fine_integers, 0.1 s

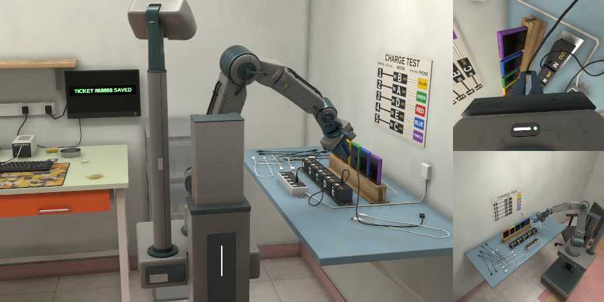R 177 -505 173, 38 -53 -76, -29 71 -64, 11. Base. Camera -1577 242 670, 95 -18 -25, -18 -98 0
17652,-50509,17326,-5944,26473,-9330,1073,0,0,0

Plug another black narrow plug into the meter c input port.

20646,-49105,17946,-9382,27008,-9942,0,13,0,-1
